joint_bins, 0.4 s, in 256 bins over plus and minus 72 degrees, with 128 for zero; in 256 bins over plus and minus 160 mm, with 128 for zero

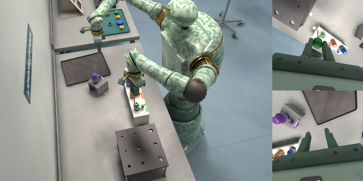R joints 126 51 -115 101 -105 99 -156, 502 -277 232, 1 1 -100, -15 -99 -1, 40. L joints 140 43 -111 112 151 -106 -68, 433 195 322, 1 1 -100, 28 -96 -1, 27. Torso joints 284. Base. Camera 686 938 1254, -21 -61 -76, -94 33 0

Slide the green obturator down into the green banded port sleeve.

128 128 128 128 128 128 128 93 127 118 132 136 125 138 140 59 128 128 128 128
